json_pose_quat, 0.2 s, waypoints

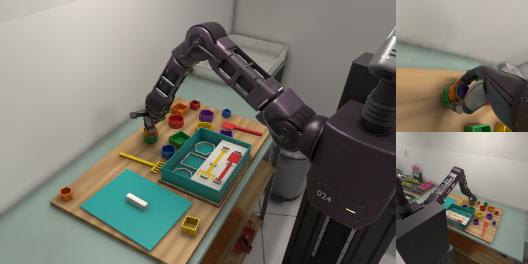R 103 -666 60, 0 0 -100, -51 -86 0, 40, tips 12 13 104, 20 65 105, 5 65 105, -9 35 47, -18 35 43. Base. Camera 745 107 773, -62 -53 -58, -67 74 5
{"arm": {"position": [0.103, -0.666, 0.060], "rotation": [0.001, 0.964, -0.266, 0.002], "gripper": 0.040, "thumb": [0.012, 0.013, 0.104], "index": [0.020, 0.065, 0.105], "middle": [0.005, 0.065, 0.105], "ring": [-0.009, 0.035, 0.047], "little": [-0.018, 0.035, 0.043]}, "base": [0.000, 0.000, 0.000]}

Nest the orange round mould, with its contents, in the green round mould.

{"arm": {"rotation": [0.001, 0.966, -0.258, 0.001], "gripper": 0.061, "thumb": [0.012, 0.001, 0.104], "index": [0.020, 0.077, 0.105], "middle": [0.005, 0.078, 0.105], "ring": [-0.009, 0.035, 0.049], "little": [-0.018, 0.034, 0.044]}}
